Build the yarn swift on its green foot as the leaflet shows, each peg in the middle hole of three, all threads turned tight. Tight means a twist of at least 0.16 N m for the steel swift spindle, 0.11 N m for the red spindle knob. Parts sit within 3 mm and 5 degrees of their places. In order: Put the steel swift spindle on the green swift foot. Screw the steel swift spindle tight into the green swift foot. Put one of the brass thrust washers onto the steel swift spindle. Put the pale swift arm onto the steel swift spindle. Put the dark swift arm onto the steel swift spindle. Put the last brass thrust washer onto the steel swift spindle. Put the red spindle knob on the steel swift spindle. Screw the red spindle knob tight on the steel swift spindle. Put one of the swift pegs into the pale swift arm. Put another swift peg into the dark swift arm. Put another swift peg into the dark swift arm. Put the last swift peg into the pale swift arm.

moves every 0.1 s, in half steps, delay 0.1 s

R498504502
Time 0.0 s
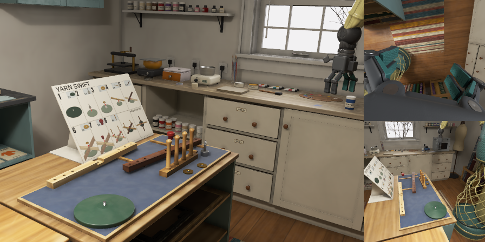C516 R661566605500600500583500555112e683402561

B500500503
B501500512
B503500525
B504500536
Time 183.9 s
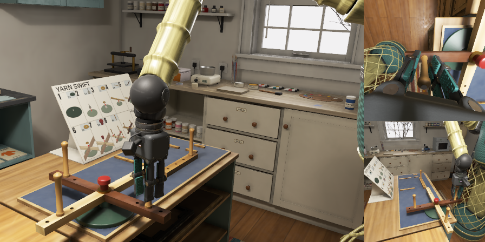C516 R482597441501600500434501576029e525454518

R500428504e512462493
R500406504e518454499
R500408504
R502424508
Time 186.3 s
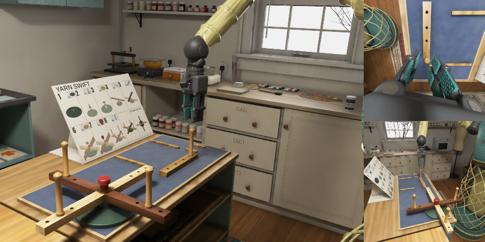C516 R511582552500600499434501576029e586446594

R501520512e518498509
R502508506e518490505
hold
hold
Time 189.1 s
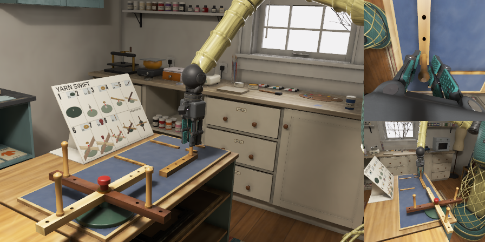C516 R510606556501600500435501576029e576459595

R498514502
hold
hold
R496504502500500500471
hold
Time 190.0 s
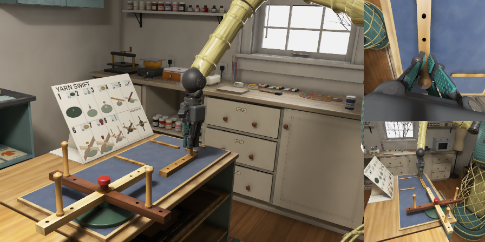C516 R510609556500600500434500576008e575461594

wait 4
R498504504
hold
R498504502
hold
hold
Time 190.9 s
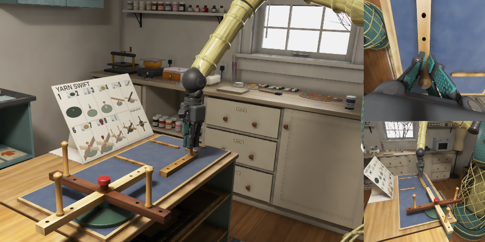C516 R511609556500600500434500576008e575461594

R498488502
R498470500
R496452498e538456508
R492444492e538454506
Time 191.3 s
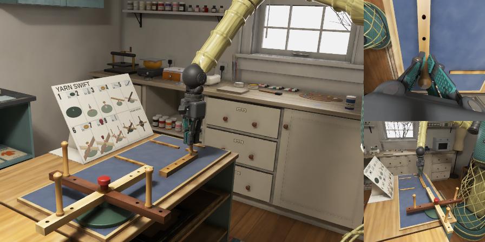C516 R511604556500600500435500576008e577459595

R476448465e511454489
R455456437e480458469
R443468417e458464456
R437476406e449470447
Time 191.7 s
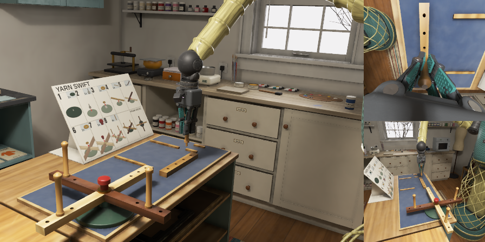C516 R506593549500600500434500576008e576452591

R437484402e445476443
R439488402e443484441
R437492404500500502500e445484439
R435496404e445488437
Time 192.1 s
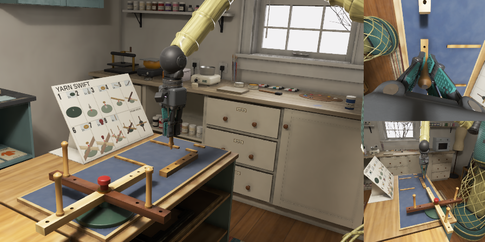C516 R491588524501600500434500576008e560450578

R437502402e446492433
R437502402e450494433
R441508411e454500435
R448512423e461502442
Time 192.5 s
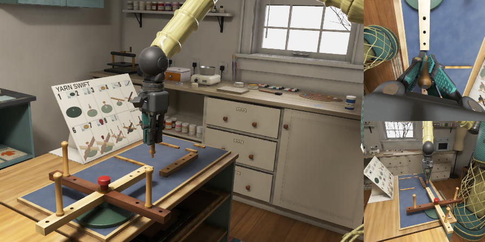C516 R477588502501600501434500575008e546452563

R463518444e472502456
R478518469e484498471
R492512492e493492484
R506506508e497490488
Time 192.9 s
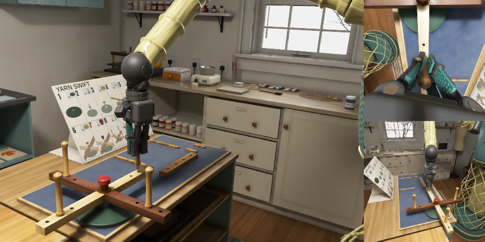C516 R469591489501600501434500575008e538456553

hold
hold
hold
hold
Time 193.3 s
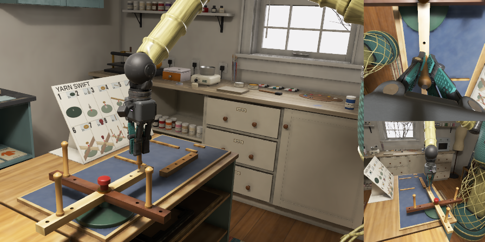C516 R471591492500600500434500576008e540455555

hold
hold
R488508493
hold
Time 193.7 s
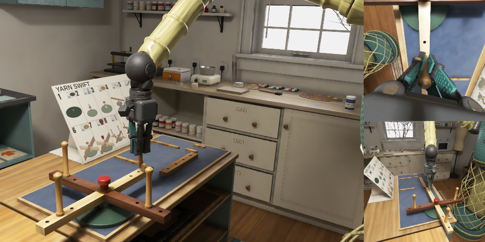C516 R471591491500600500434500576008e538456553

R490506495
R490506495
R492506498
hold
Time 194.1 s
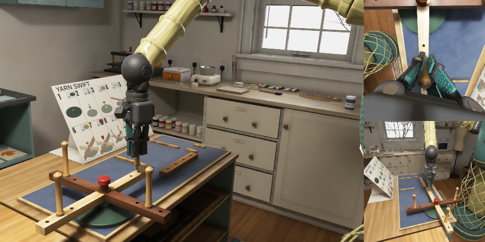C516 R469592489500600500434500575008e537457551

hold
hold
hold
hold
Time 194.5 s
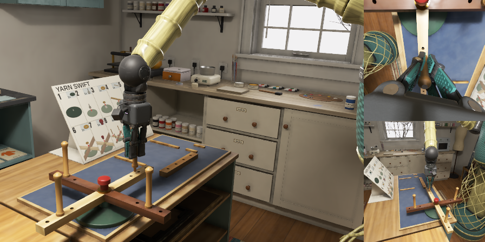C516 R467592488500600501434500575008e538456553

R504502508498500500500
hold
hold
hold
